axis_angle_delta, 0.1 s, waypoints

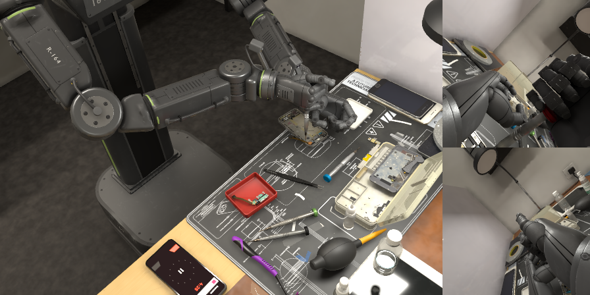R 551 176 160, 40 92 -5, 92 -39 3, 0, tips 46 84 65, 19 39 47, 4 38 45, -11 35 39, -24 37 53. L 593 125 85, 57 -82 0, -82 -57 0, 12, tips 14 -22 91, 14 -57 92, 5 -36 62, -9 -34 55, -18 -33 50. Base. Camera 937 -415 763, -53 39 -75, 69 72 -11

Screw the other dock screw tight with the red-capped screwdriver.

right position: -0.1 0.0 0.0; rotation: 0.53 -0.57 -0.62 0.6; thumb: 0.0 0.0 0.0; index: 0.1 0.2 0.0; middle: 0.0 0.2 0.0; ring: 0.0 0.1 -0.1; little: 0.0 0.1 0.0
left rotation: -0.16 -0.02 0.99 0.6; gripper: 1.2; thumb: 0.0 -0.1 0.0; index: 0.0 0.0 0.0; middle: 0.0 0.0 0.0; ring: 0.0 0.0 0.0; little: 0.0 0.0 -0.1
base: 0.0 0.0 0.0
